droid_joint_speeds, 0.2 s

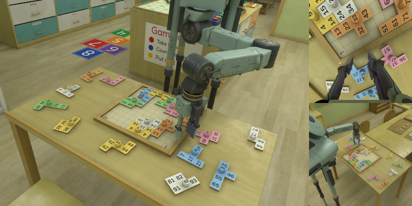R joints -60 94 86 97 85 94 94, 742 100 57, -1 -1 -100, -75 66 0, 40. Torso joints 551. Base. Camera 1390 178 603, -79 -24 -56, -34 94 8

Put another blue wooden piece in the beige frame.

[0.04, -0.02, 0.02, -0.48, 0.07, 0.01, 1.28, 0.67, 0.000, 0.000, 0.000, 0.00]
